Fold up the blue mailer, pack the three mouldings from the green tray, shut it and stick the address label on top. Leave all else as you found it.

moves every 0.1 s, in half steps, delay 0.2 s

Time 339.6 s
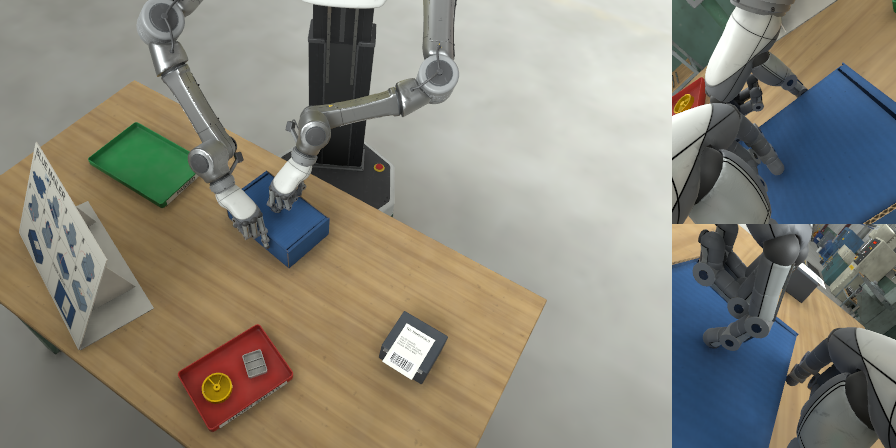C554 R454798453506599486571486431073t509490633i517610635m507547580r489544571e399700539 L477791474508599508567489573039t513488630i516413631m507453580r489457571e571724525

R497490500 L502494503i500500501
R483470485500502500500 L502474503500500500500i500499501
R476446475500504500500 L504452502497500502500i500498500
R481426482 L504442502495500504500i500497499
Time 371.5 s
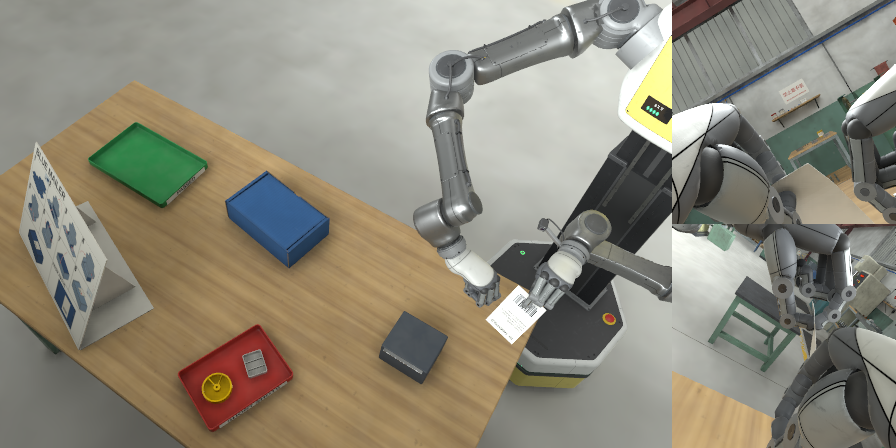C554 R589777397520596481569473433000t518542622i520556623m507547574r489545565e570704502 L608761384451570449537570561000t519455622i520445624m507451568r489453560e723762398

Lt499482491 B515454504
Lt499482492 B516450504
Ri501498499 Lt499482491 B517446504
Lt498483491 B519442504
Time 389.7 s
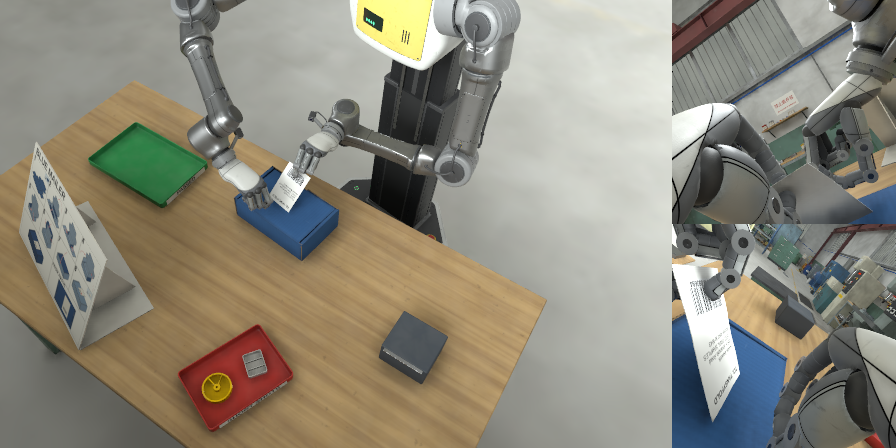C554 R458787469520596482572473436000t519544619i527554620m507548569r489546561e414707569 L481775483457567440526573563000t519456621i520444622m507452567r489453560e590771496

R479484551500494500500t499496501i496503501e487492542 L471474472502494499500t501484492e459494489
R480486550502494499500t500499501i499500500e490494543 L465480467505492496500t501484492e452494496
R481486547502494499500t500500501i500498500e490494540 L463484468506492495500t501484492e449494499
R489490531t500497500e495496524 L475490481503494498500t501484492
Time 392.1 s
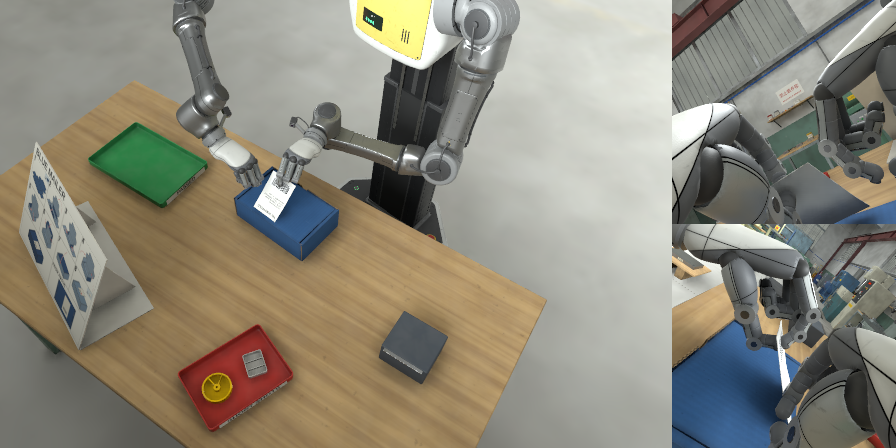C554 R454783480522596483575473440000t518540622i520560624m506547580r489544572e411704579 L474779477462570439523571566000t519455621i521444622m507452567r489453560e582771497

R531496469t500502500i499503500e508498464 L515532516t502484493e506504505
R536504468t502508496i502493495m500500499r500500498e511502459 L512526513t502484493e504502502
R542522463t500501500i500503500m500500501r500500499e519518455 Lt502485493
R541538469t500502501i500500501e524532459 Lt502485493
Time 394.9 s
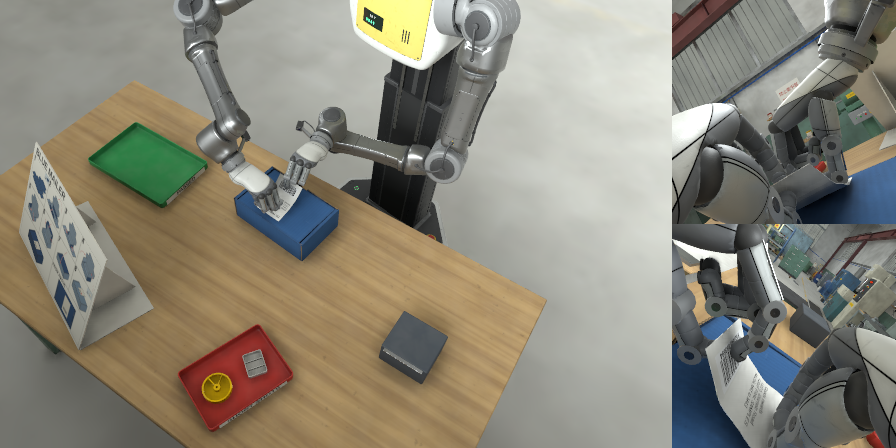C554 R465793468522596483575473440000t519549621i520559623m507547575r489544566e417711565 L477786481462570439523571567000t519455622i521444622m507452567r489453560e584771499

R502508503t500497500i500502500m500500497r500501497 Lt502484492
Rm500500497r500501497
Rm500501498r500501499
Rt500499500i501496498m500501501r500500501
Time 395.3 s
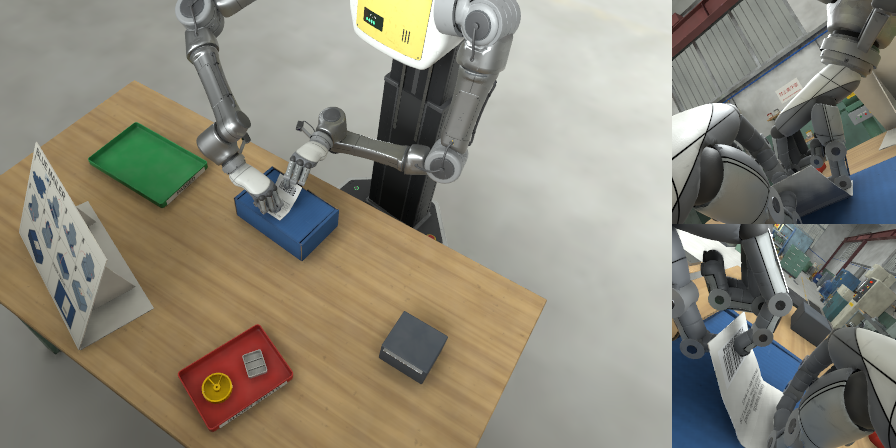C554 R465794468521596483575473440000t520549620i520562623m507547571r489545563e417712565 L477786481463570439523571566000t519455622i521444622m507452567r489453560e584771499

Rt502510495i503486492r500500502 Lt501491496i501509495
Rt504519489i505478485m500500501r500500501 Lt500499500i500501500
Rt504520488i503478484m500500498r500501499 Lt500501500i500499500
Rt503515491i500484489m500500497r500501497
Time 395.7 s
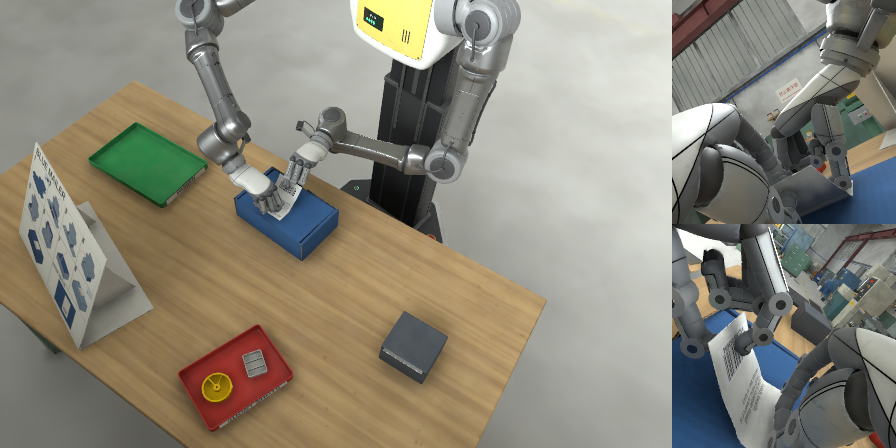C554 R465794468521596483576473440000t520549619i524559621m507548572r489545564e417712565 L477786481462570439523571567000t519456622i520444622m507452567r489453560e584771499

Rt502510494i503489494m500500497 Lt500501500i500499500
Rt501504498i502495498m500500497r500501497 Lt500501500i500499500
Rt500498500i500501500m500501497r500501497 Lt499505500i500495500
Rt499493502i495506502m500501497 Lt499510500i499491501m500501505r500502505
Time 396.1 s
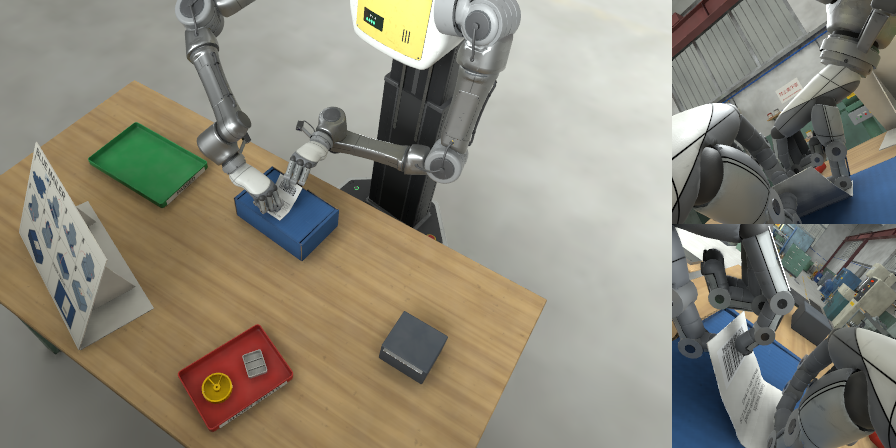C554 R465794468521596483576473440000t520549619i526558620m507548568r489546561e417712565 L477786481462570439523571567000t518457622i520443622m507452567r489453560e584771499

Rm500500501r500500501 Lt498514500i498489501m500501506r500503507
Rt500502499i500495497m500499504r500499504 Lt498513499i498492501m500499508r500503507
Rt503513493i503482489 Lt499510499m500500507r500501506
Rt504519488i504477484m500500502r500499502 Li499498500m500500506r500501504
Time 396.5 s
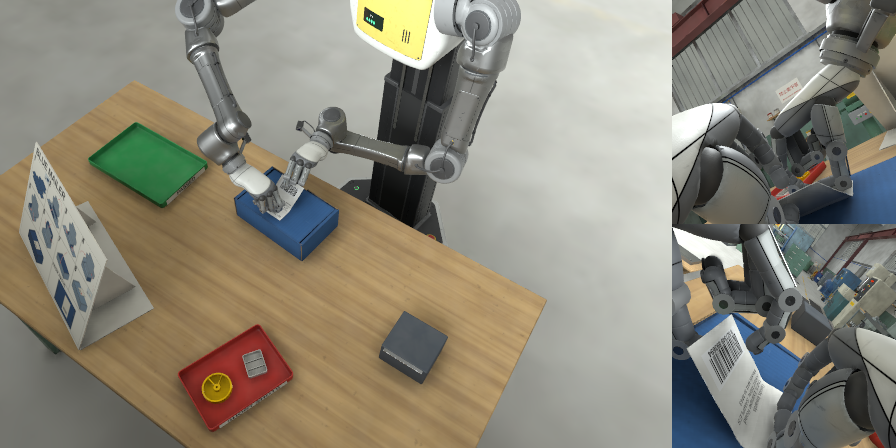C554 R466794468521596483576473440000t520548619i521563622m507548568r489546560e417712565 L477786481463570439523571567012t516470622i519432623m507452573r489456566e584771499

Rt504518489i506480487m500501499r500500499 Lt500502499m500500502r500500503
Rt503514492i505486491m500500497r500501497 Lt500499500m500500502
Rt501508496i503491496m500501497 Lt500498500r500500501
Rt500502499i502496499m500501497r500501497 Lt501497500
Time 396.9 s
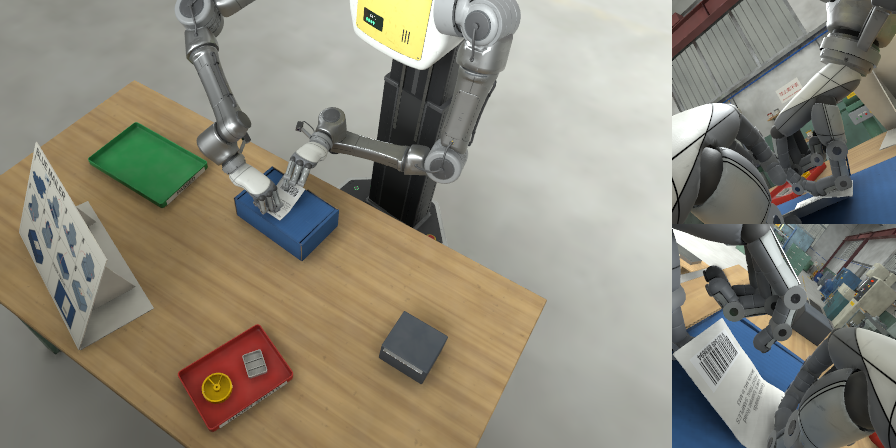C554 R465794468521596483576473440000t520549618i520559619m507548569r489546561e417712565 L477786480463570439523571567018t516475622i518430623m507452578r489456571e584771499

Rt499496501i501501502m500501497r500501498 Lt501497500
Rt498492503i498505503m500501498 Lt501496500
Rt499497501i499500500m500499503r500499502
Rt501507496i502489493m500499505r500498504 Lt500497500
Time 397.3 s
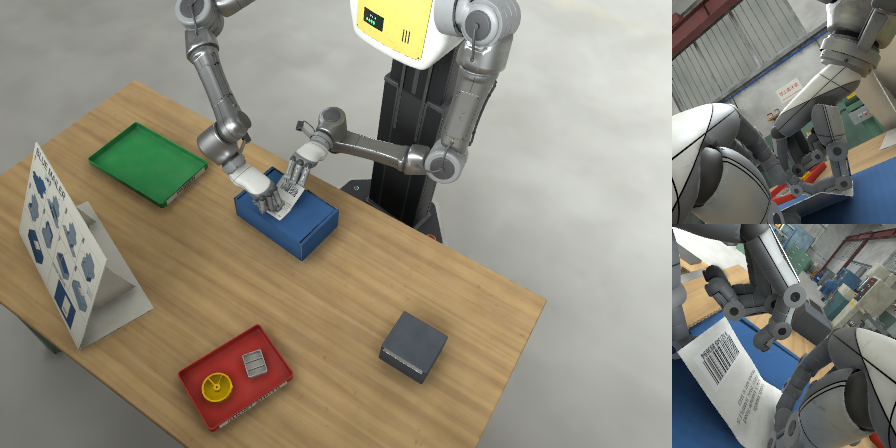C554 R466794468521596483576473440000t520548619i521562622m507549565r489547558e417712565 L477786481462570439523571567014t516471622i518429623m507453579r489457571e584771499

Rt504518490i505478485
Rt504518489m500500501r500500501
Rt504516491i503483489m500501498r500501498 Lt500499500
Rt502510494i504489494m500501497
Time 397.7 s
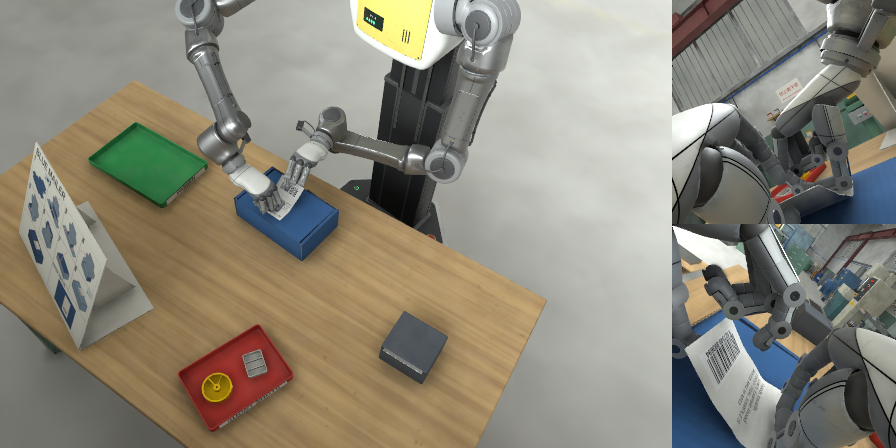C554 R465794468521596483576473440000t520549618i520559619m507548570r489545562e417712565 L477785481462570439523571567011t517469622i518429623m507453579r489457571e584771499

Rt501505497i503494497m500501497r500501497
Rt500499500i500499500m500501497
Rt499493503i493507504m500501497r500501498
Rt498493503m500500501r500500501 Lt500501500
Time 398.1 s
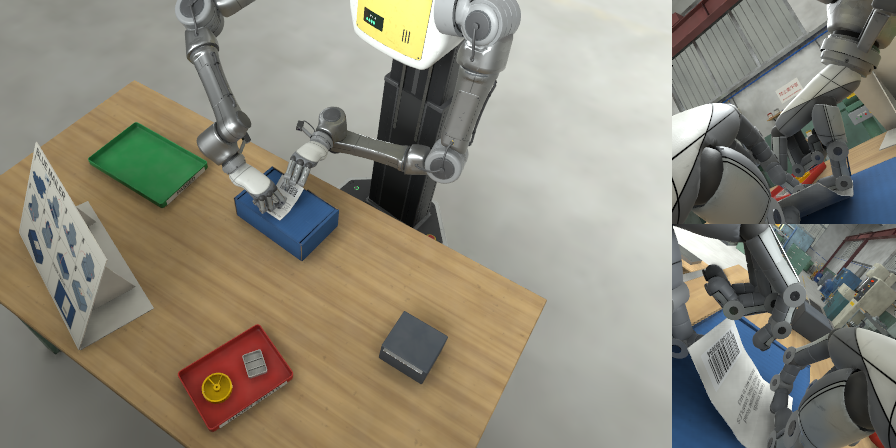C554 R465794468521596483576473440000t520549618i525559619m507550566r489547559e417712565 L477785481462570439523571567011t517468622i518429623m507453579r489457571e584771499

Rt500501500i499496498m500498505r500499504
Rt503512494i503482489
Rt504520489i504476484m500499503r500499502
Ri506480487m500500499
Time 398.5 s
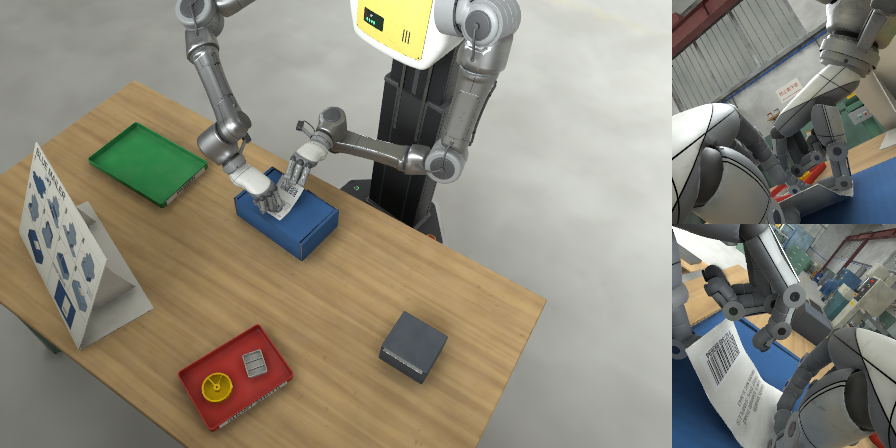C554 R465794468521596483576473440000t520549618i519560620m507548569r489546561e417712565 L477786481462570439523571567012t517469622i518429623m507453579r489457571e584771499

Rt503513493i504486492m500501497r500501497
Rt502508496i503491496
Rt500502499i502497499m500501497
Rt499496502i501503502m500501497r500501498
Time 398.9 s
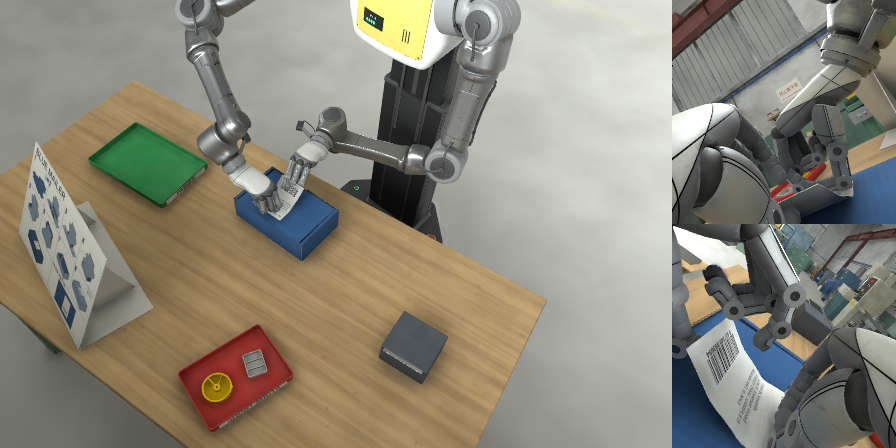C554 R465794468521596483576473440000t520549618i520559620m507549567r489547560e417712565 L477785481462570439523571567012t516469622i518429623m507453579r489457571e584771499

Rt498493503i498505503m500500499r500501499
Rt500498500i500499499m500499504r500499503
Rt502508495i503487492m500498506r500498504 Lt500501501
Rt504519489i505477484m500499504
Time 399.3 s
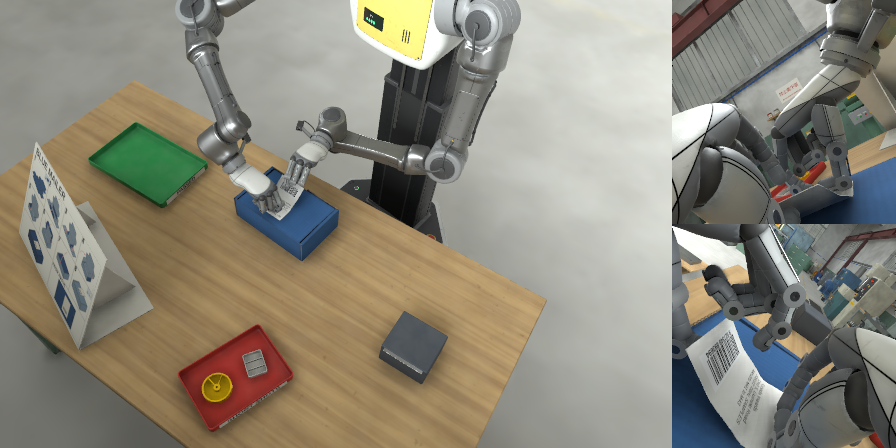C554 R466793468521596483576473440000t520548619i521563622m507549566r489547559e417712565 L477785481462570439523571567012t516469622i518429623m507453579r489457571e584771499

Rt504518490m500500501r500500501
Rt503515492i499486491m500501497r500501498
Rt502509495i503490495
Rt501504498i503496498m500501497r500501497 Lt500499499
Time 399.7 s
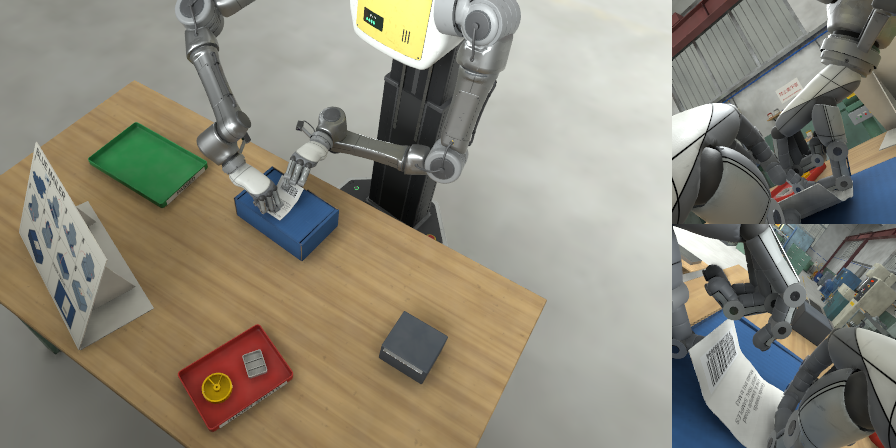C554 R465794468521596483576473440000t520549618i520558619m507548569r489546562e417712565 L477785481462570439523571567013t516470623i518429623m507453579r489457571e584771499

Rt500498501i501501501m500501497
Rt498493503i495506503r500501498
Rm500500501r500500501
Rt500498501i500498500m500498505r500499504
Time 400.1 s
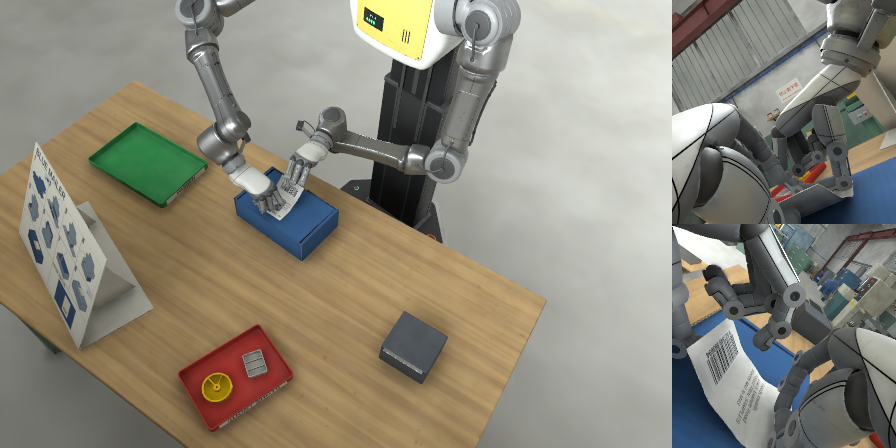C554 R465794468521596483576473440000t520548618i522561621m507550565r489547559e417712565 L477785481462570439523571567012t516469622i518429623m507453579r489457571e584771499

Rt502510495i503485492m500498506r500498505
Rt505520489i505476484m500499503r500499502
Rm500501500
Rt504517491i498485491m500501497r500501497
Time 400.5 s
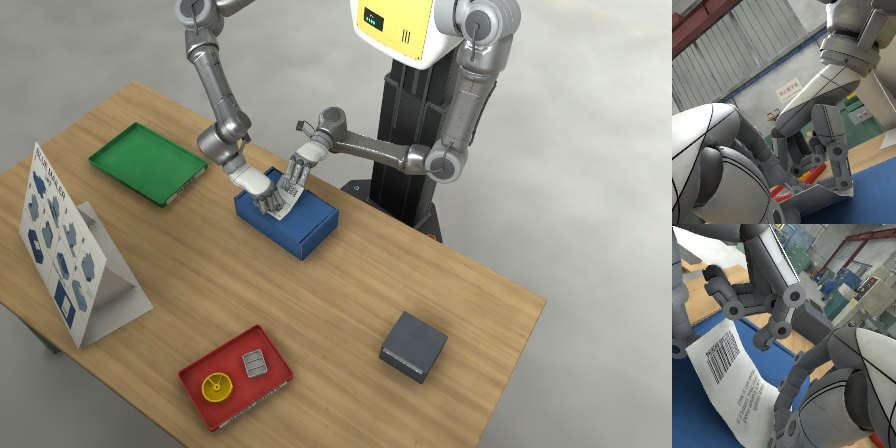C554 R465794468521596483576473440000t520549618i526558619m507548570r489546563e417712565 L477786481462570439523571567012t516469622i518429623m507453579r489457571e584771499

Rt502511494i502488493
Rt501506497i503494497m500501497r500501497
Rt500500499i502500500m500501497r500501498
Rt499494502i501505503r500501498
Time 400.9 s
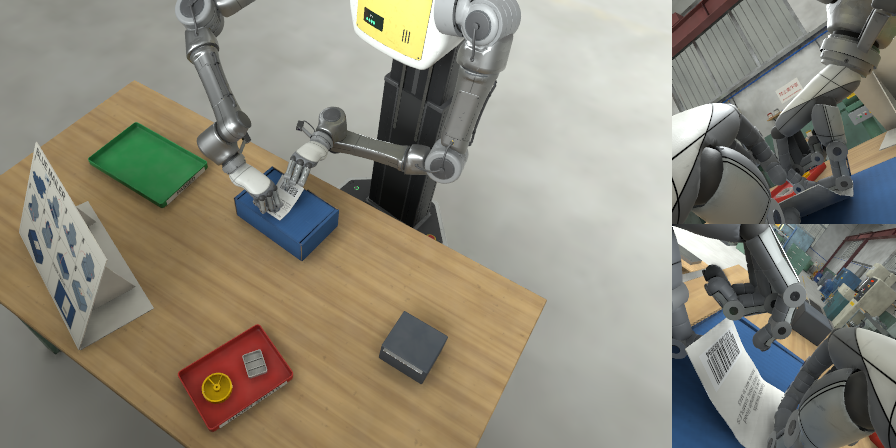C554 R465794468521596483576473440000t520548618i520559619m507549567r489547560e417712565 L477785481462570439523571567012t516469622i518429623m507453579r489457571e584771499

Rt499493503i499505503m500500501r500500501
Rt500499501i500498499m500498504r500499503
Rt502511495i502485491m500498505r500498504
Rt504520489i504476484m500499503r500499502 Lt500500501
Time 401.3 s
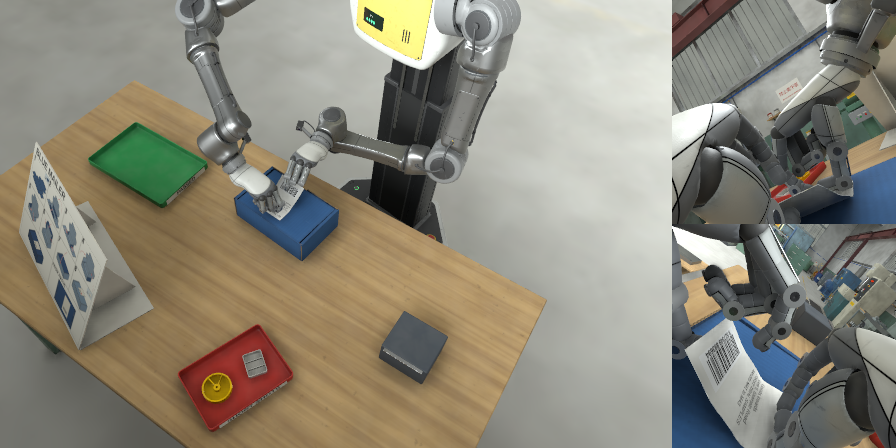C554 R466793468521596483576473440000t519548619i521563622m507549567r489547560e417712565 L477785481462570439523571567012t516469622i518429623m507453579r489457571e584771499

Rm500501500
Rt503514492i498487492m500500497r500501497
Rt502508495i502491495m500500497
Rt501503499i503496499m500501497
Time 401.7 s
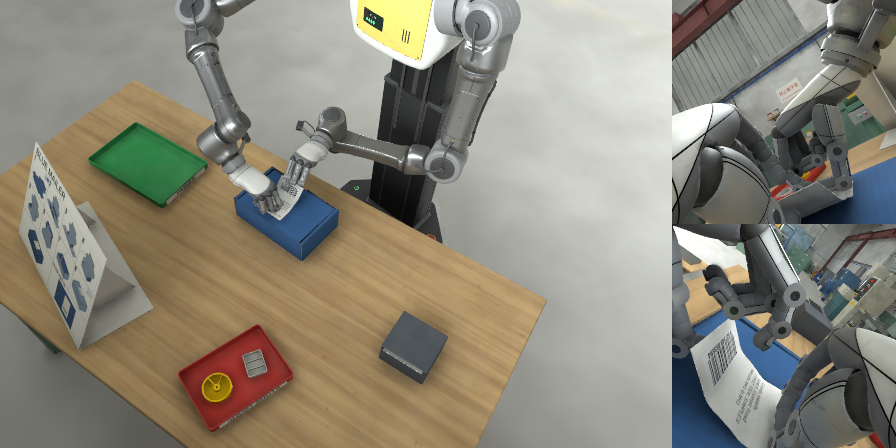C554 R465794468521596483576473440000t520549618i520558619m507548569r489546561e417712565 L477785481462570439523571567012t516469623i518429623m507453579r489457571e584771499

Rt499497501i501502501m500501497r500501498
Rt499493503i497506503m500501498 Lt500500499
Rt499494502i498504502m500499502r500500502
Rt501504497i501492495m500499505r500498504
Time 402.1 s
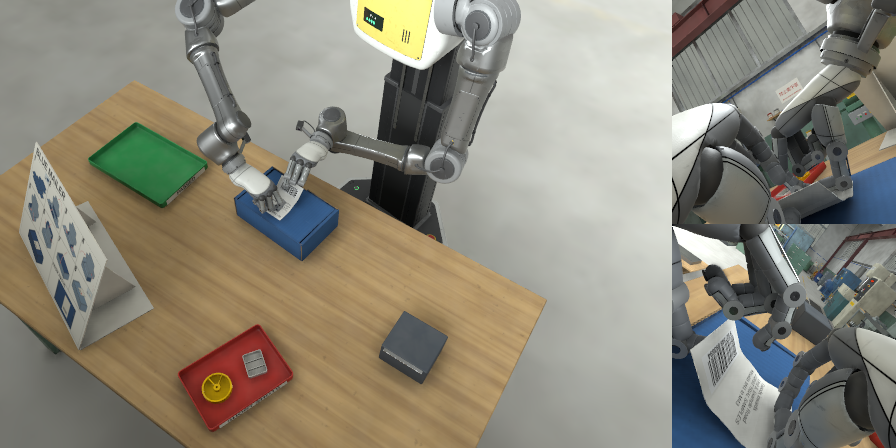C554 R465794468521596483576473440000t520548619i522562621m507549565r489547558e417712565 L477785481462570439523571567012t516469623i518429623m507453579r489457571e584771499

Rt503515491i503480487m500499505
Rt504519489i504478484m500500502r500500501
Rt504517491i504482488m500501499r500501499
Rt502512494i503487493m500500497r500501497
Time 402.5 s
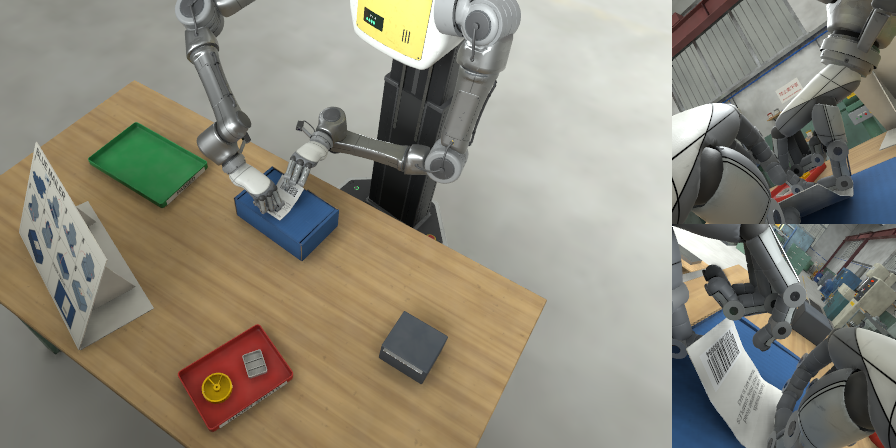C554 R465794468521596483576473440000t520548618i520559619m507548570r489545562e417712565 L477786481462570439523571567012t516469622i518429623m507453579r489457571e584771499

Rt501506497i503493497m500501497r500501497
Rt500501500i502498500m500501497
Rt499495502i501504503m500501497r500501498 Lt500501500
Rt498493503i498505503m500500499r500501500
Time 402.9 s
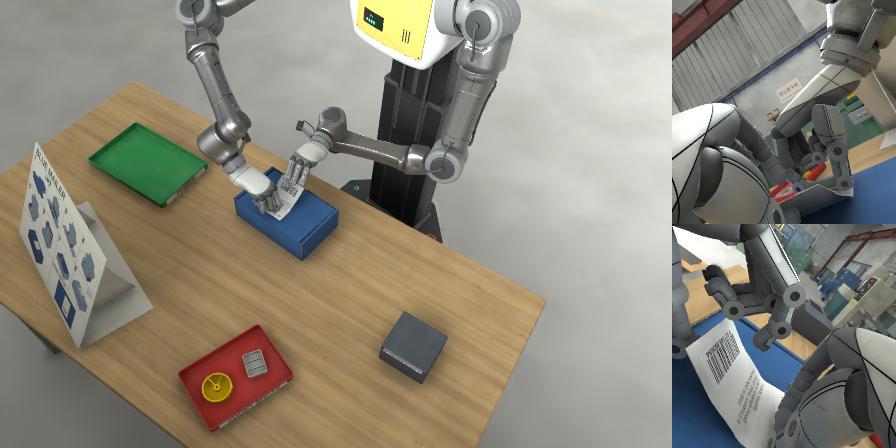C554 R465794468521596483576473440000t520548618i522559620m507549566r489547559e417712565 L477785481462570439523571567012t516469622i518429623m507453579r489457571e584771499

Rt499495502i499502501m500499504r500499503
Rt501505497i502490494m500498506r500498505
Rt503516491i504479486
Rt504519489i504478485m500500501r500500501
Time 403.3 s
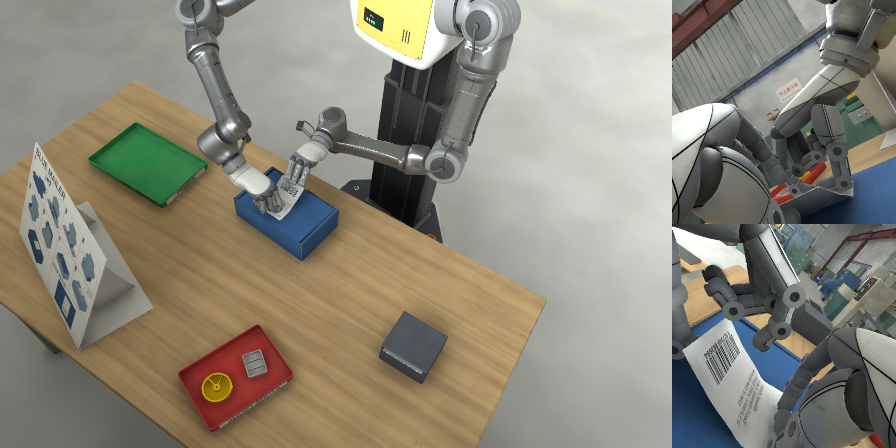C554 R465794468521596483576473440000t520548618i521562621m507548569r489546561e417712565 L477785481462570439523571567012t516470622i518429623m507453579r489457571e584771499

Rt504517491i503482489m500501498r500501498 Lt500499500
Rt502511494i503488493m500500497
Rt501506497i503494497m500500497r500501497
Rt500501500i502499500m500501497 Lt500500501
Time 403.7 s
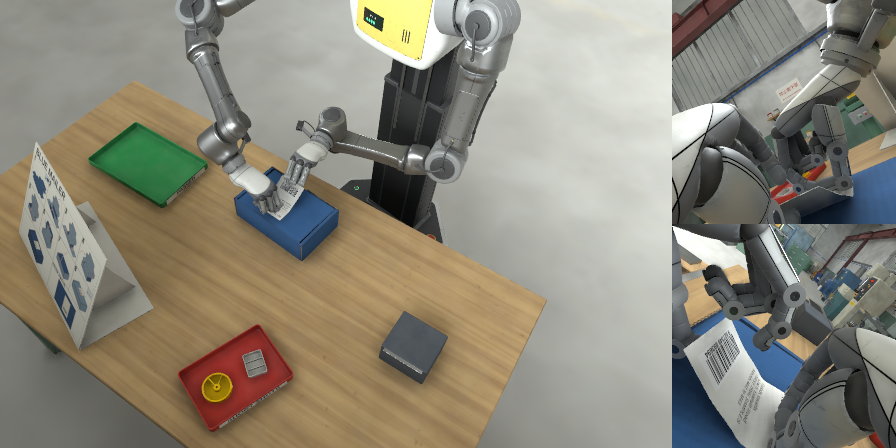C554 R465794468521596483576473440000t520548618i520559619m507548569r489546561e417712565 L477785481462570439523571567012t516469622i518429623m507453579r489457571e584771499

Rt499495502i501504503m500501497r500501498
Rt499493503i499505503m500501500r500501500
Rt499495502i499502501m500499504r500499503
Rt501505497i502490494m500499506r500498504
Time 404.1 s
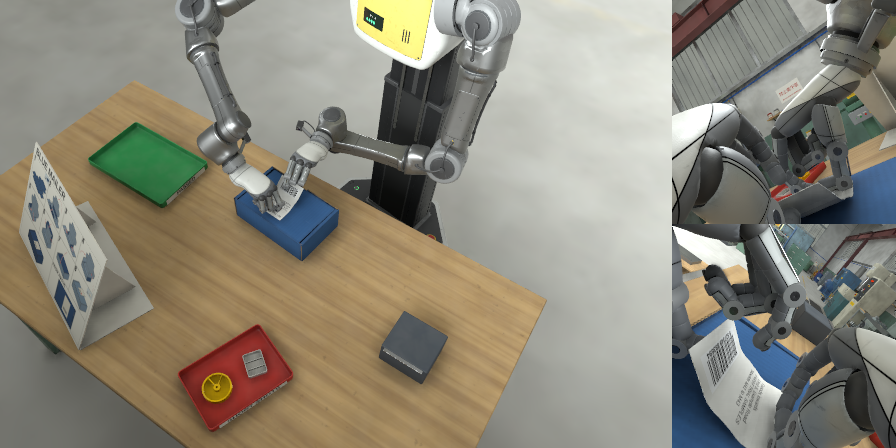C554 R465793468521596483576473440000t520548618i521562622m507549565r489547559e417712565 L477785481462570439523571567012t516469623i518429623m507453579r489457571e584771499

Rt504516491i504479486m500499504
Rt504519489i504479485m500500501r500500501 Lt500499499
Rt504517491i503483489m500501497r500501498
Rt503511494i503488493m500500497
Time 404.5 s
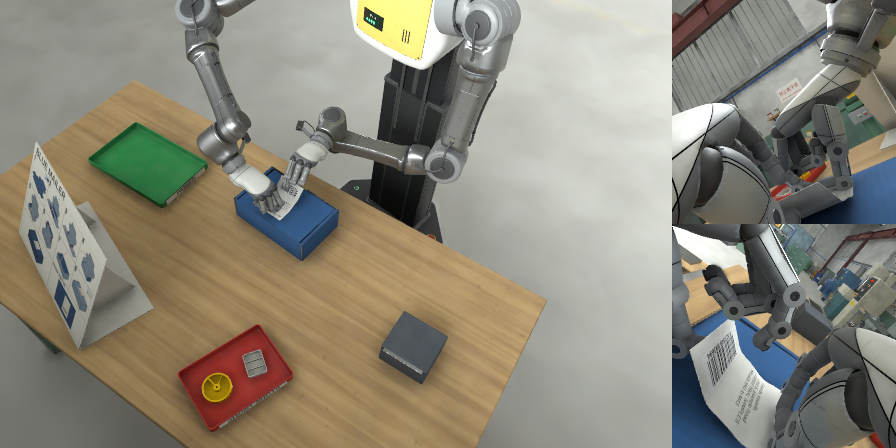C554 R465794468521596483576473440000t520548618i520559619m507548571r489545562e417712565 L477786481462570439523571567012t516469623i518429623m507453579r489457571e584771499

Rt501506497i503494497m500500497r500501497
Rt500500501i502499500m500501497
Rt499495503i501504503m500501497r500501498
Rt499493503i499505503m500501500r500501500 Lt500501500
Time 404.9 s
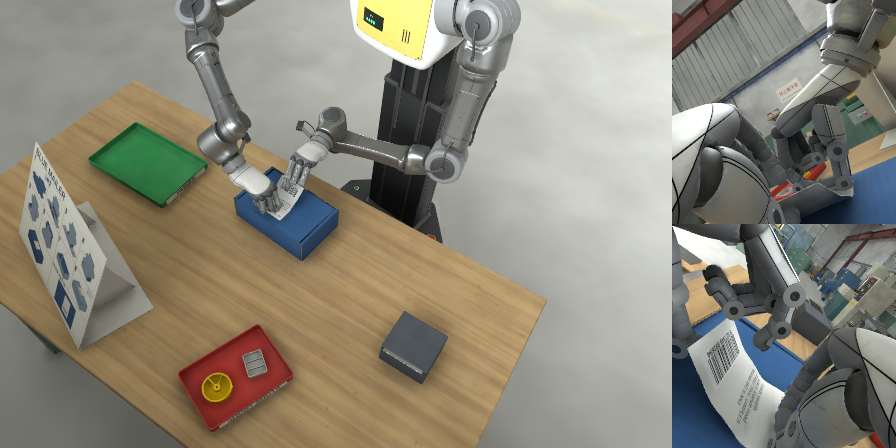C554 R465794468521596483576473440000t520548618i522560619m507548567r489547559e417712565 L477785481462570439523571567011t517468622i518429623m507453579r489457571e584771499

Rt500500499i500497499m500499504r500499503
Rt502510494i502485491m500499505r500498504
R501496502t504519489i504477484m500499503r500499502
R501482502t504518490i501481487m499500500
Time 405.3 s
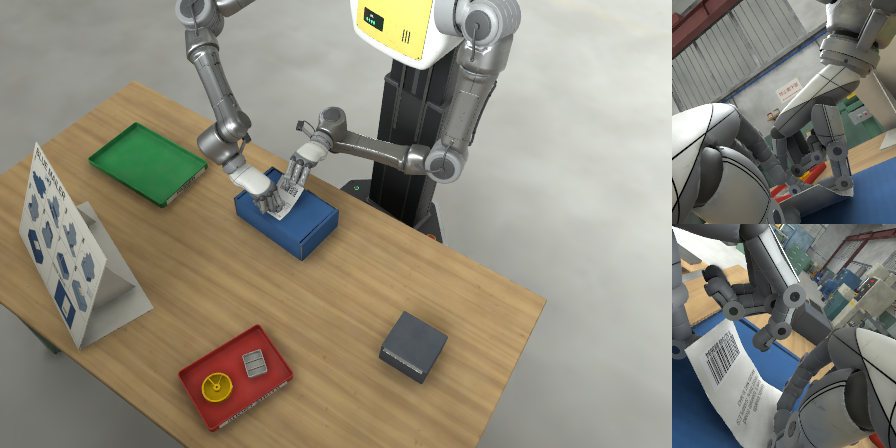C554 R465794468521596483576473440000t520548618i524560620m507548569r489546561e417712565 L477786481462570439523571567012t516469622i518429623m507453579r489457571e584771499

R503478500t503514493i497489493m500500497r500501497e494486502
R504486502t502509496i502491495e496490498
Rt501504498i503497498m500501497
Rt499498501i501502501m500501497r500501498
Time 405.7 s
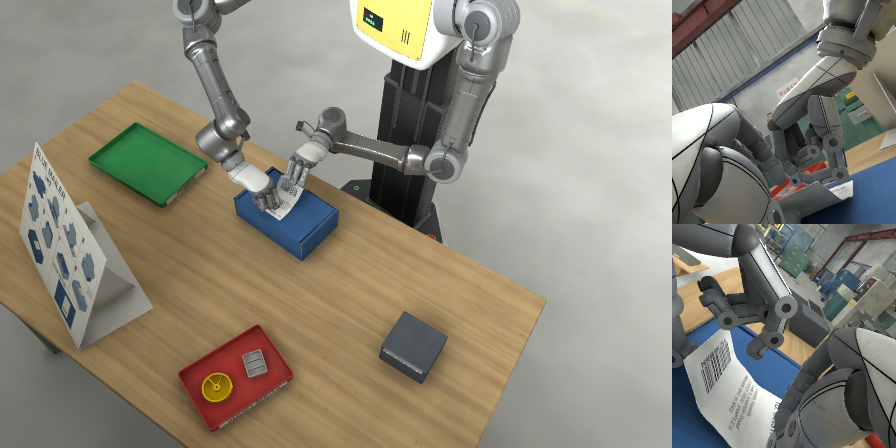C554 R465791468521596483575473440000t520548618i520558619m507548567r489547560e416709565 L477786481462570439523571567012t516469622i518429623m507453579r489457571e584772499

Rt498493503i495507503r500501498
Rm500500502r500500501
Rt500499501i499500501m500499505r500498504
Rt503513495i502486494m500498506r500498505
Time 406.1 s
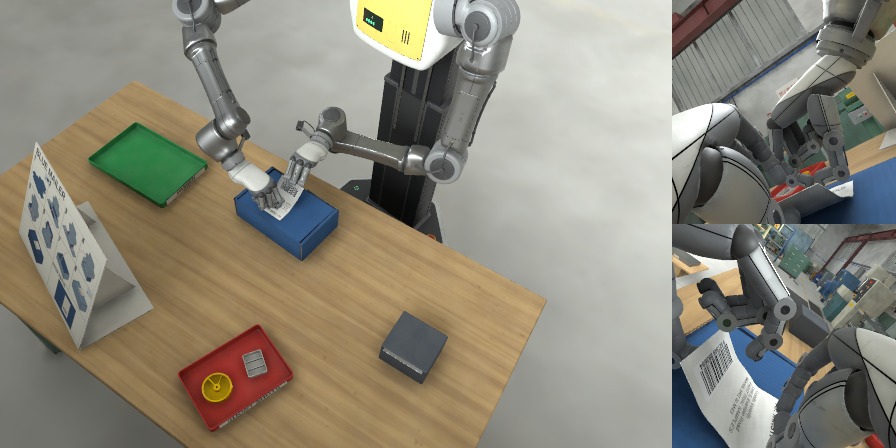C554 R465791469522596483575473440000t519543620i521564622m507549565r489547558e416709565 L477786481462570439523571567012t516469622i518429623m507453579r489457571e584772499

Rt505524488i504476486m500499504
Rt505524487i504478485m500500501r500501500
Rt503517491i502484490m500500497r500501497
Rt502511495i503490494m500500497
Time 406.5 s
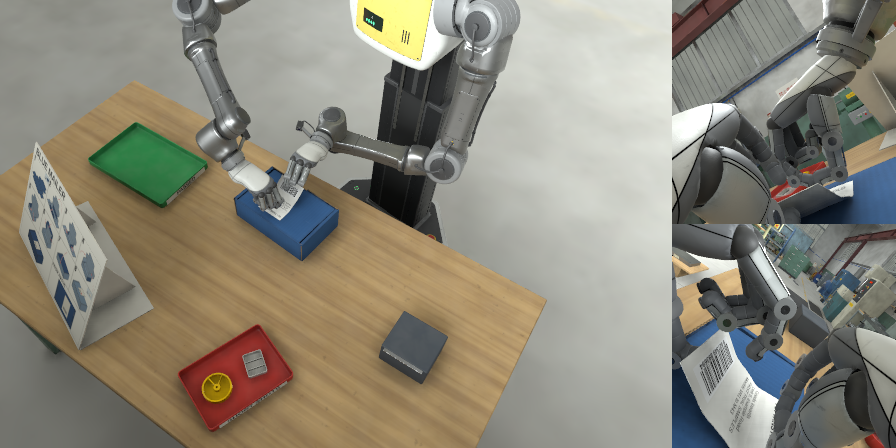C554 R465791469522596483575473440000t520548619i520558620m507548571r489545563e416709565 L477786481462570439523571567012t516469622i518429623m507453579r489457571e584772499

Rt501505498i502496498m500500497r500501497 Lt500500501
Rt500499501i500502501m500501497r500501498
Rt499495503i494507503r500501498
Rt499495502m500501501r500499502
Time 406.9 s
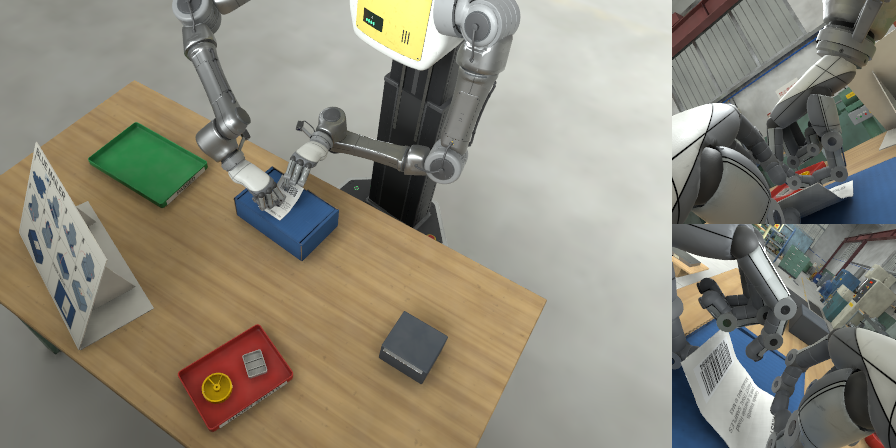C554 R465791469522596483575473440000t519547619i524559621m507548567r489547559e416709566 L477786481462570439523571567012t516469623i518429623m507453579r489457571e584772499

Rt500499500i499500500m500499505r500498504
Rt503513494i502486493m500499506r500498505
Rt505524487i504477485m500499503r500499502 Lt500500499
Rt505523487i504479485m500500499r500501500
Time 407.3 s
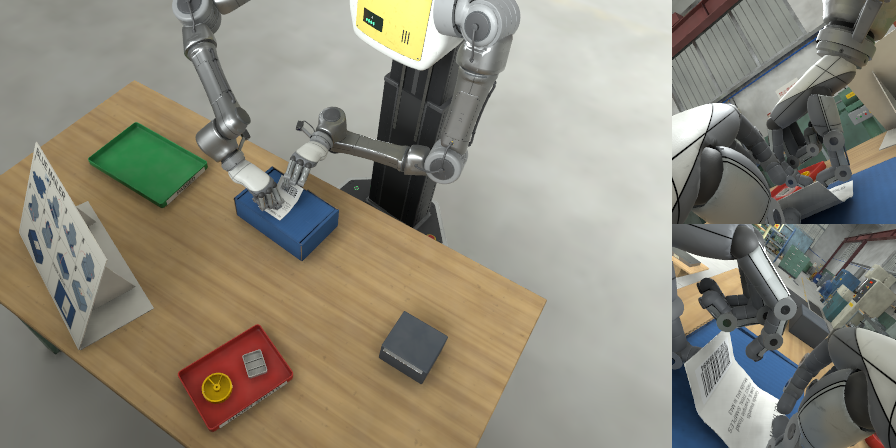C554 R465791469522596483575473440000t519546620i522559621m507548570r489545562e416710565 L477786481462570439523571567012t516469623i518429623m507453579r489457571e584772499

Rt503516492i501486491m500500497r500501497 L504498502
Rt502510496i503491495 L511498512
Rt501504499i502497499m500501497r500501497 L520496523t500502500i500498500
Rt500498501i501503501m500501497r500501498 L530490530t499506500i499495500
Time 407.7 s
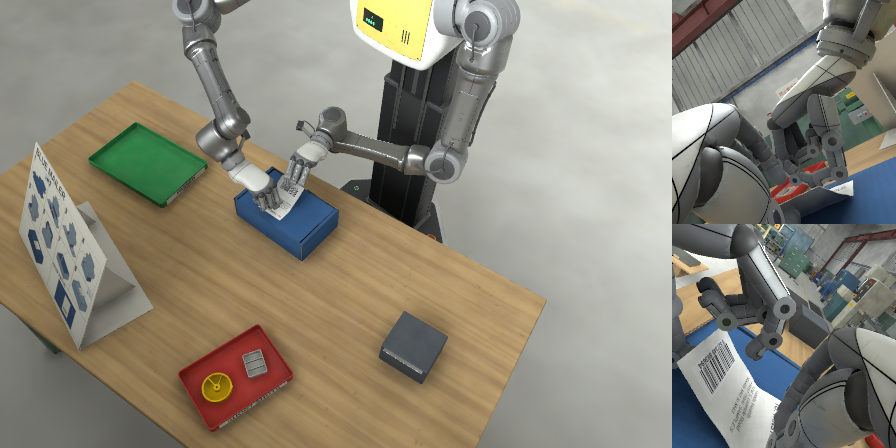C554 R465791468522596483575473440000t519548619i520558620m507548569r489546561e416710565 L478785482462570439523571567012t516469622i518429623m507453579r489457571e585772500

Rt499494502i496506502m500501498r500501499 L535482533t499507500i499494500
Rm500500502r500499502 L544476535t499507500e526502511
Rt501502499i500497499m500499505r500498504 L545474533e527500509
Rt503515493i502485492m500499505r500498504 L530484520
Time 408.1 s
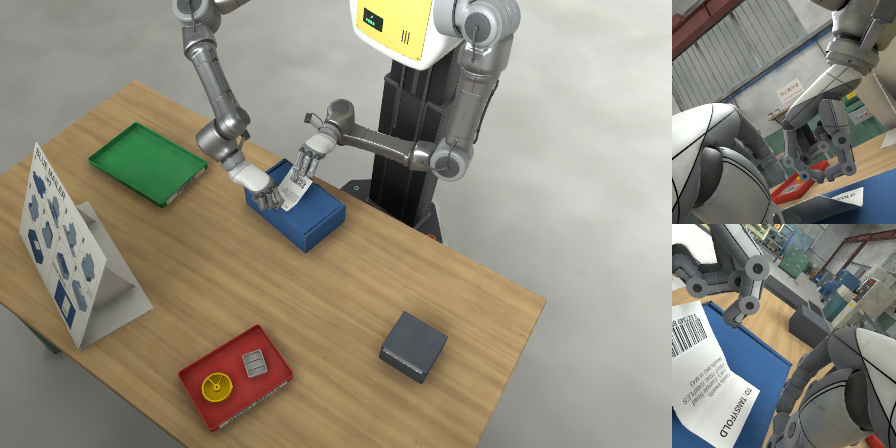C554 R465791469522596483575473440000t519543621i521563622m507549567r489547559e416709565 L485782489462570439523571567022t515476622i517424623m507452580r489457571e590773503

Rt506526487i505476485m500500502r500500502 L510494507
Ri503479486m500500499r500501499
Rt503516492i501485491m500500497r500501497 Lt500499499
Rt502510495i503490495m500500497
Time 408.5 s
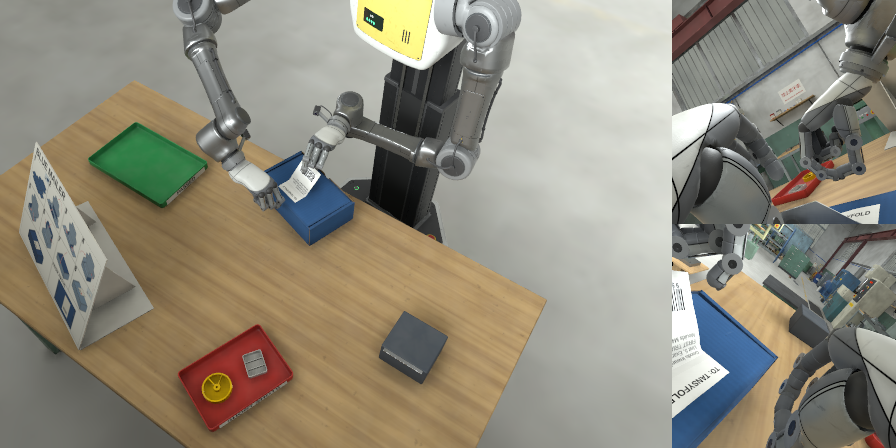C554 R465791469522596483575473440000t520548619i520558620m507548571r489546563e416710565 L488780491462570439523571567024t515478622i517423623m507452580r489457571e593773504

Rt501505498i502496498m500501497r500501497 Lt500498500
Rt499499501i500502501m500501497
Rt499495502i496506502m500501498r500501499 Lt500498500
R510492523t499495502m500500502r500499502
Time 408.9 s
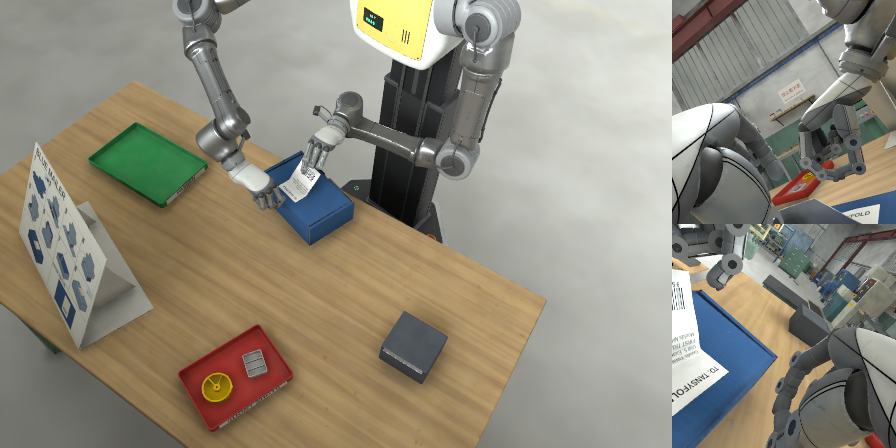C554 R465791469522596483575473440000t519547619i523559621m507549567r489547559e416709565 L488780491462570439523571567022t515477622i517423623m507452580r489457571e593773504

R525484556m500499505r500499504 L503498500
R539484571t502510496i502490495m500499506r500498505e475460537 Lt500499500
R549492561t505522489i504479488m500499503r500499503
R543508540500500500500t505526486i504476485m500500499r500500499
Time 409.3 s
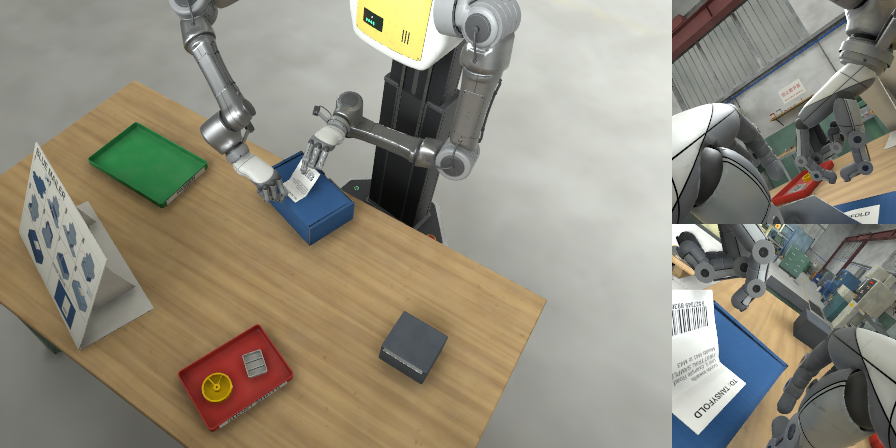C554 R470789478521596483575473440000t519544621i521561622m507548570r489546562e412704571 L488780491462570439523571567022t515476622i517423623m507452580r489457571e593773504

R529524521t504520490i503482489m500500497r500501497
R517530509t503513493i503488493
R508526504t501507496i502494497m500500497r500501497
R504516502t500501499i501499500m500501497
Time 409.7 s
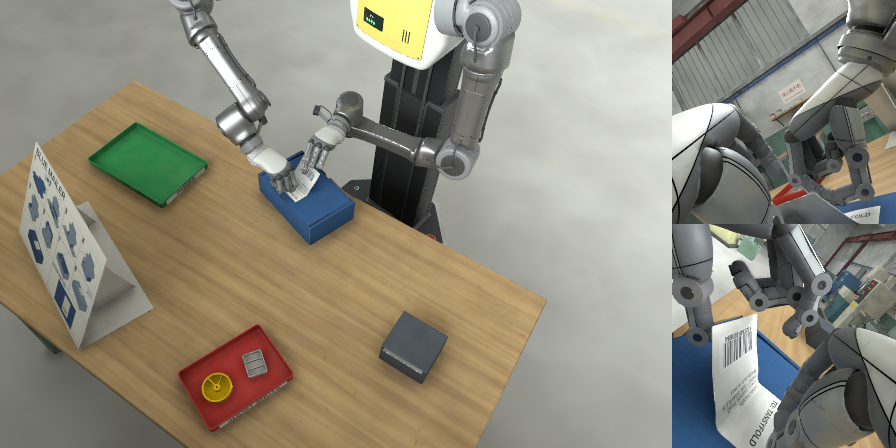C554 R476793484521596483575473440000t519548620i520558620m507548569r489546561e412703571 L488780491462570439523571567021t516475622i517423623m507452580r489457571e593773504

Rt499495502i500505503r500501498 Lt500500501
Ri500505503m500501500r500500501
Rt500500499i501499500m500499504r500499504
Rt502510494i503487491m500499505
